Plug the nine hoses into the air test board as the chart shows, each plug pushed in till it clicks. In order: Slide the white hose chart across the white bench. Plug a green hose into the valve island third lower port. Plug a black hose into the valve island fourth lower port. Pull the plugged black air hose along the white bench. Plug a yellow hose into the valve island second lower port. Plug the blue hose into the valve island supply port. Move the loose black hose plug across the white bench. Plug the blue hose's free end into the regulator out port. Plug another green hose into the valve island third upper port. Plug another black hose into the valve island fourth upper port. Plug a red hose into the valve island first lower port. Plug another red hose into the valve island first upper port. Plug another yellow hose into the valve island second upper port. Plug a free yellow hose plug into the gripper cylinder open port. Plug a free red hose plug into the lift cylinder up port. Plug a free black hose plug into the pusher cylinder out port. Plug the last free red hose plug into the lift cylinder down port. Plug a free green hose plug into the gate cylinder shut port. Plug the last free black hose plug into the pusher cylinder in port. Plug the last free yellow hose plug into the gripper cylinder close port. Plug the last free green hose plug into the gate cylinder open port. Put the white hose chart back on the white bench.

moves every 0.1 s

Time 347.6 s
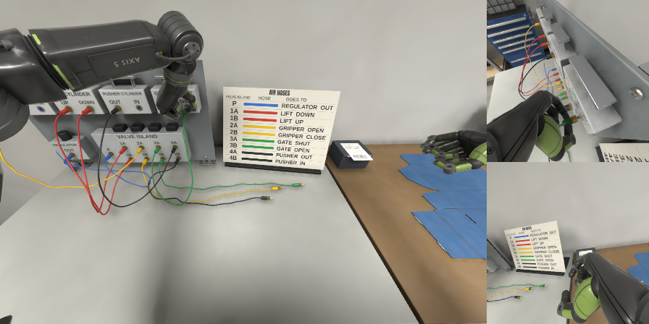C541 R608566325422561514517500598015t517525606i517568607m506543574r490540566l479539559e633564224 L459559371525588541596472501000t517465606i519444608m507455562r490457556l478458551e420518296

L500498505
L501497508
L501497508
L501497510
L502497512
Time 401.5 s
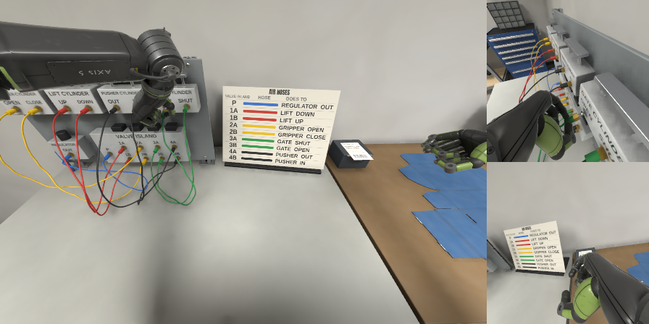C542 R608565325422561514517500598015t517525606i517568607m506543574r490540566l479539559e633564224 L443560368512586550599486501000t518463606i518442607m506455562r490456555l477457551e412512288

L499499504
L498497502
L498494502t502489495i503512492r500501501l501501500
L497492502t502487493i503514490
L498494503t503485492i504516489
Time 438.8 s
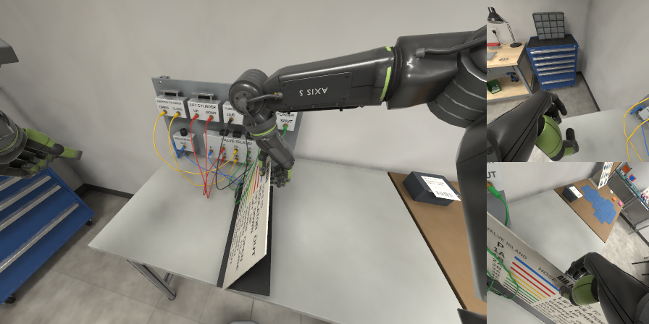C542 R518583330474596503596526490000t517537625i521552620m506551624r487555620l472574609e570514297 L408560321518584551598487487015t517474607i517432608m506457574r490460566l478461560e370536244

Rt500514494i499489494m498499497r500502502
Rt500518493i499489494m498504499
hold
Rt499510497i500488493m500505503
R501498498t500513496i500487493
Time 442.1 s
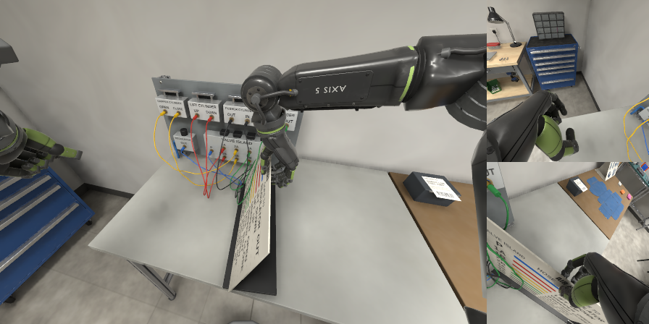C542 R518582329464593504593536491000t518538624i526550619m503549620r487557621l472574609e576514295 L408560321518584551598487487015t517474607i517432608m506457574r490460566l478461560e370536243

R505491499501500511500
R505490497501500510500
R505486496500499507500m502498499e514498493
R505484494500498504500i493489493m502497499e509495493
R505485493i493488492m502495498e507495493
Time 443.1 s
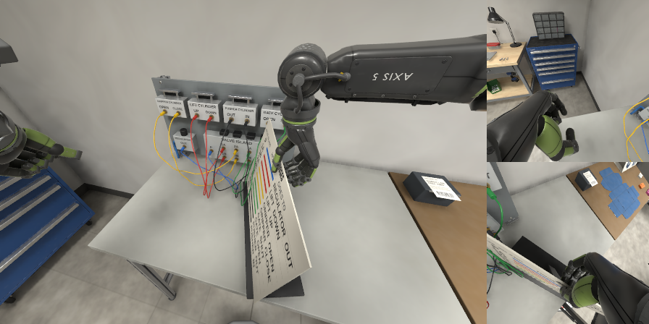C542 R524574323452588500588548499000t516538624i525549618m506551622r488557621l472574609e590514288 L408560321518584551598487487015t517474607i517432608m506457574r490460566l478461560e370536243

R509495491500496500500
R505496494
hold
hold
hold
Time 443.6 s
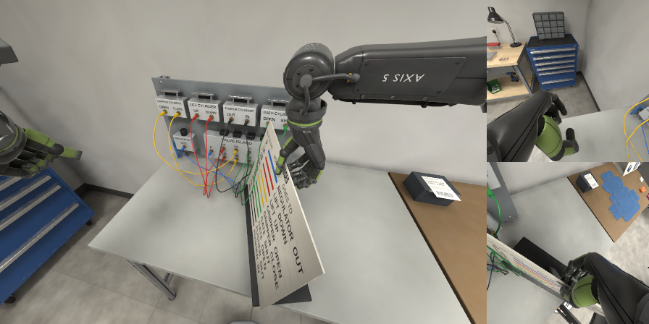C542 R526574321452588499588548501000t515537624i524549618m505551622r488557621l472574609e593514287 L408560321518584551598487487015t517474607i517432608m506457574r490460566l478461560e370536243

hold
R502496498
R502497498
hold
R502497498500500501500
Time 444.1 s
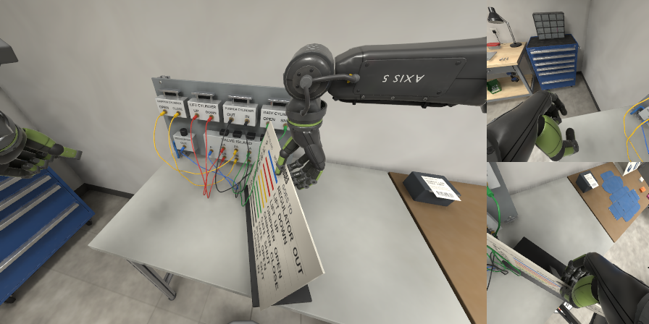C542 R526574321452588499588548501000t515537624i524549618m505551622r488557621l472574609e593514287 L408560321518584551598487487015t517474607i517432608m506457574r490460566l478461560e370536243

hold
R501497499
hold
hold
hold
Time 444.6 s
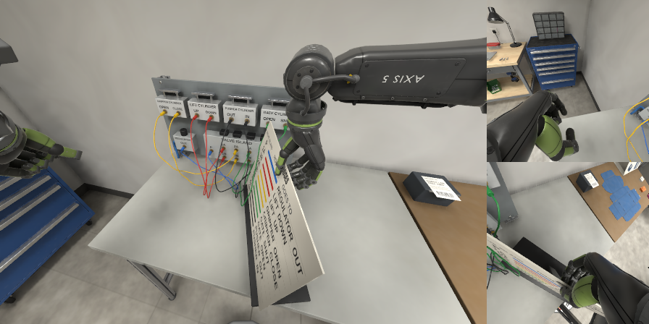C542 R526574321452588499588548501000t515537624i524549618m505551622r488557621l472574609e593514287 L408560321518584551598487487015t517474607i517432608m506457574r490460566l478461560e370536243

hold
R504496498500498501500
R508495497500496501500
R512494496500494501500
R516494496501491501500
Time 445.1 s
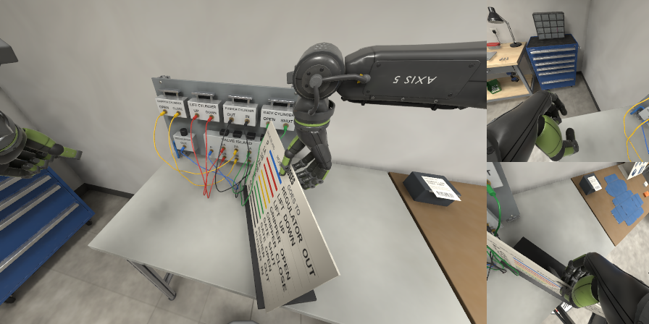C542 R529573320451587495587549507000t515537624i524549618m505551621r488557621l472574609e596515285 L408560321518584551598487487015t517474607i517432608m506457574r490460566l478461560e370536243

R518494495501489500500
R519494495500489500500
R516494495500488501500
R512495494500488501500e511503492
R509496494500488500500e508502494
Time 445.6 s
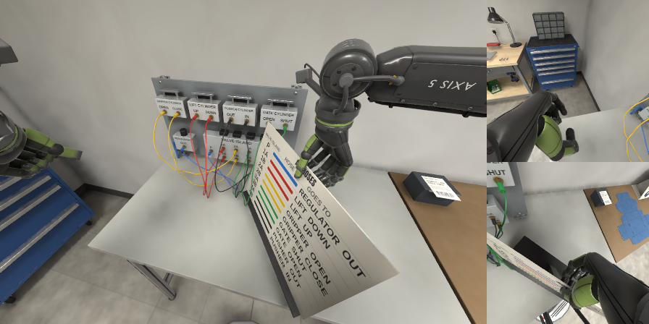C542 R536572318454587485583549527000t515537624i524549618m505551621r488557621l472574609e603518281 L408560321518584551598487487015t517474607i517432608m506457574r490460566l478461560e370536243

R506496494500487500500m499497498e506503496
R504497493500486500500i495488492m499495496e505503497
R503497493500487501500m500493495
R499496494500487501500m501489493
R495496494500487500500m501487493
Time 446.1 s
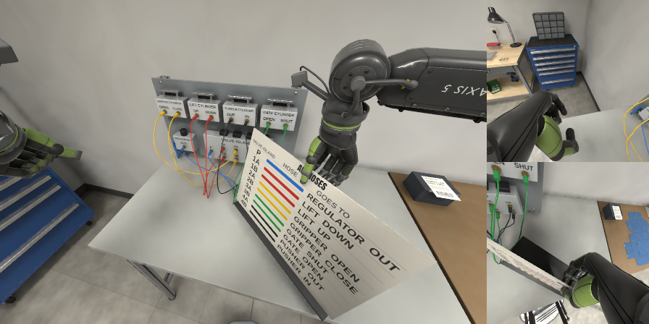C542 R537572314459587474574549547000t514538624i522549618m505552621r488557621l472574609e606519279 L408560321518584551598487487015t517474607i517432608m506457574r490460566l478461560e370536243

R489496495500487500500i497487492m500487493
R485497495500487501500
R482496495500487501500
R481496495500487501500
R481496495500487501500
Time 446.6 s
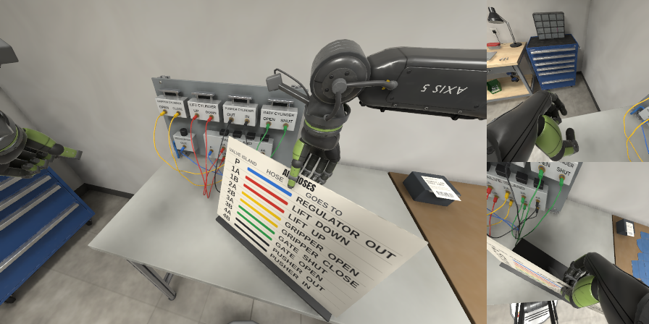C542 R528572312466587465560549564000t514538624i522549617m506551621r488557621l472574609e601519284 L408560321518584551598487487015t517474607i517432608m506457574r490460566l478461560e370536243

R481497496500487500500e485495509
R479497497500489500500e481494510
R475496498500490501500e479495511
R472496500500491501500e475497513
R470496502500492501500e472497514
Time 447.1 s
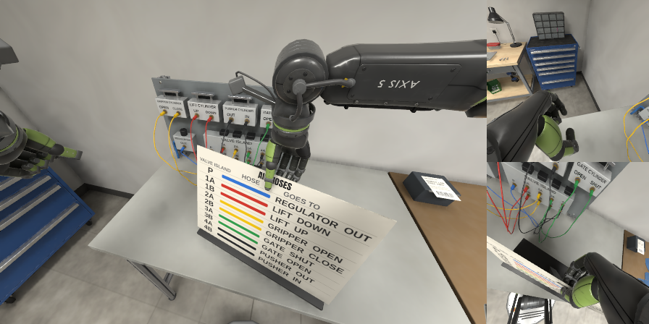C542 R515572311474588459546548574000t514538624i521549617m506551621r488557621l472574609e591516290 L408560321518584551598487487015t517474607i517432608m506457574r490460566l478461560e370536243

R468497502500492501500e470497513
R468496502500492501500e469498512
R469496502500492501500e469499511
R469496502500492501500e469500510
R470497502500493500500e468501509
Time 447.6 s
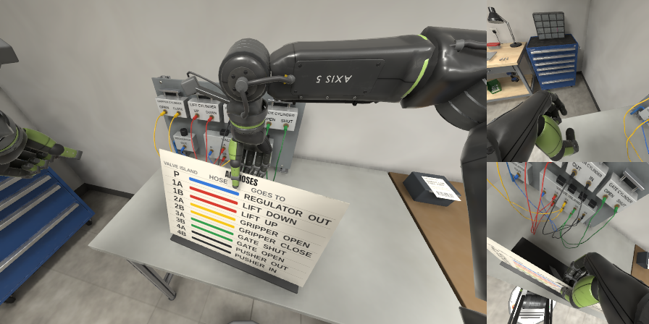C542 R497572313481587455534549581000t514538624i521548617m506551621r488557621l472574609e575515296 L408560321518584551598487487015t517474607i517432608m506457574r490460566l478461560e370536243

R471497503500494500500e469501507
R472497504500495501500e471502506
R474497504500496501500e472503505
R476497504500497501500e473503504
R477498505500498501500e473503503
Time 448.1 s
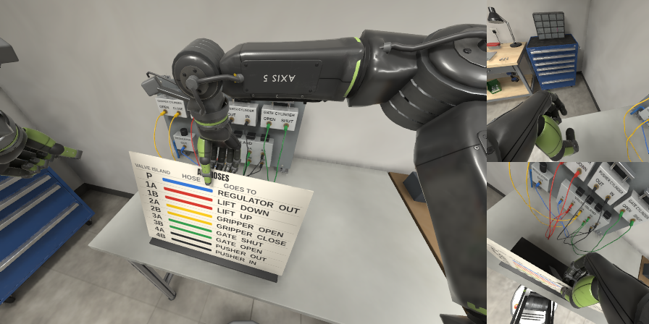C542 R482572316485587454527549583000t514537624i521548617m506551621r488557621l472574609e559516299 L408560321518584551598487487015t517474607i517432608m506457574r490460566l478461560e371536243

R477498505
R478498505500499500500
R481499504500498500500e477510504
R485500503e482514506
R489501502
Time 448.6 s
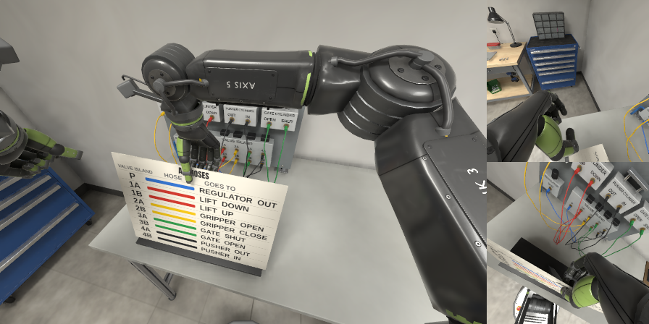C542 R471574319486587454525549584000t514537624i521548617m506551621r488557621l472574609e547521302 L408560321518584551598487487015t517474607i517432608m506457574r490460566l478461560e371536243

R492501501
R495501501
R496500500
R498498500
hold
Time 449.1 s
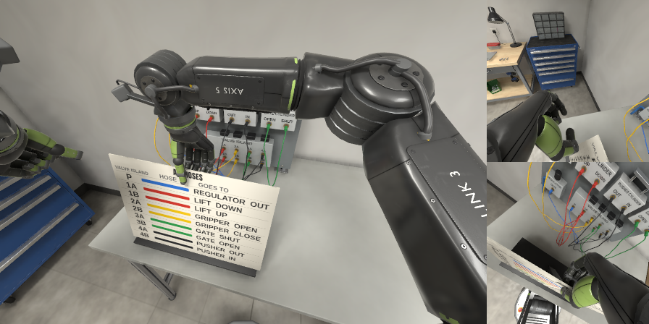C542 R467576320486588454525548584000t514537624i521548617m506551621r488557621l472574609e543523302 L408560321518584551598487487015t517474607i517432608m506457574r490460566l478461560e371536243

hold
hold
R501497498
R501499497499501500500
R500501497
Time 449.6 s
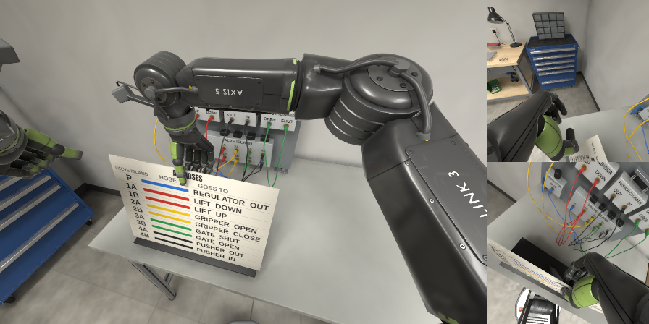C542 R467577320486587453526549583000t514537624i521548617m506551621r488557621l472574609e543523302 L408560321518584551598487487015t517474607i517432608m506457574r490460566l478461560e371536243

R500503497500502500500
R500503497
R500503498500501500500e497509503
R501502501500501500500e497512504
R502502504501501500500e498511504
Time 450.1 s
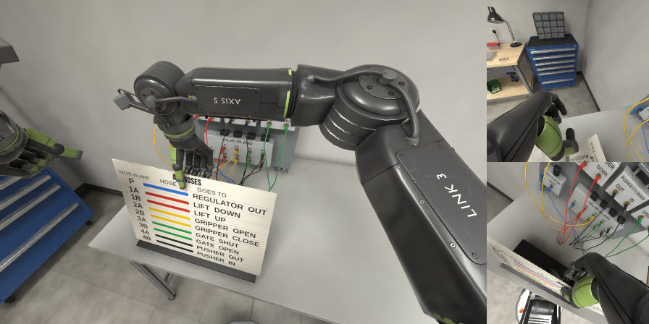C542 R466580320485588455528548583000t514537624i521548617m506551621r488557621l472574609e543526303 L408560321518584551598487487015t517474607i517432608m506457574r490460566l478461560e371536244

R503501506e498506502
R503500506502500500500
R503500505502500499500
R503500505502500499500
R503501505502500500500
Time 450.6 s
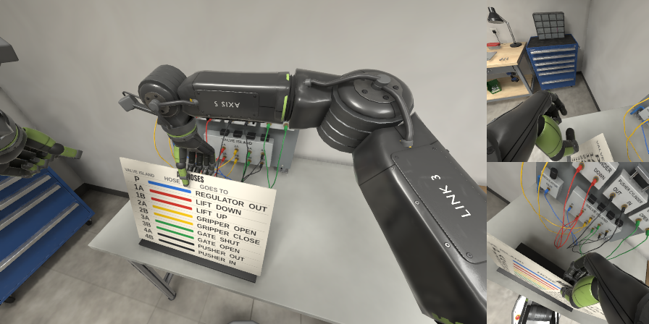C542 R467582324486589458529545585000t514537624i521548617m506550621r488557621l472574609e542527304 L408560321518584551598487487015t517474607i517432608m506457574r490460566l478461560e371536244

R502501505502500500500
R502501504502500499500
R502500503
R501499500501500500500
R501499499
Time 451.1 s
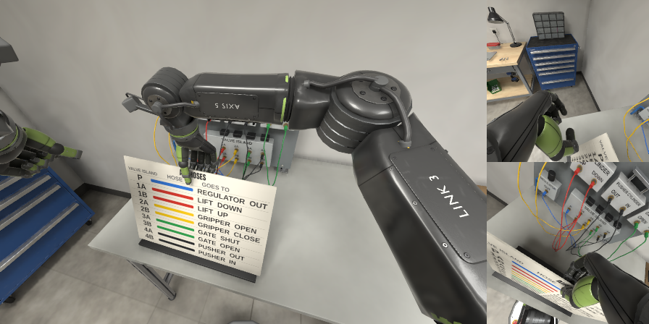C542 R468582326486590460529543586000t514537624i521548617m506550621r488557621l472574609e542528304 L408560321518584551598487487015t517474607i517432608m506457574r490460566l478461560e371536243

hold
hold
R501500498501500500500t502518492i499491494m499499499
Rt501506498i499497498m500499500
R501496498t500499500i501501500m500501500r500501500l500501500
R502491499t501497500i503503501m501502500r500504500l500504500
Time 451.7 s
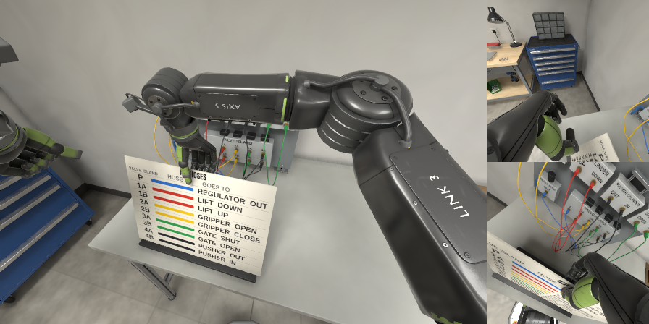C542 R468582326486591460529542586000t513536624i520550618m506551622r488557621l472575609e542528304 L408560321518584551598487487015t517474607i517432608m506457574r490460566l478461560e371536243

R502483500t500495500i502504501m501504500r500506500l500506500
R503476502t501485500i502519505m500512501r500510500l500510500
R505473501t501487501i501526506m500516502r500511500l500504500
R508473497i501528505m499519502r500509501l500498500
R514474490502499499500i498512502m498514501l500493500
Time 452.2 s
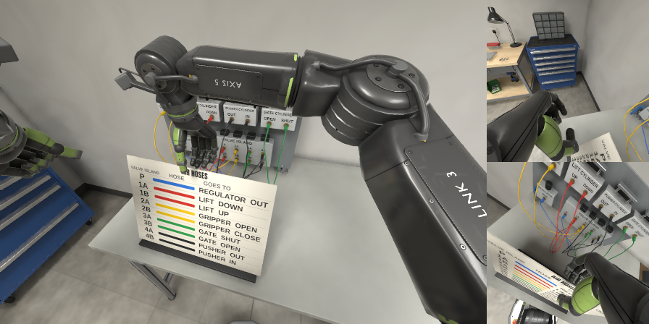C542 R469571327486591460529542586037t514522624i523578625m506570624r487570621l472582609e543523302 L408560321518584551598487487015t517474607i517432608m506457574r490460566l478461560e371536244

R521478484503499499500i498497501m498504501l500493500
R528481478503500499500i498489500m498497501r500501500
R533484474503500499500m499494500
R536486472504499499500
R538488473504499499500
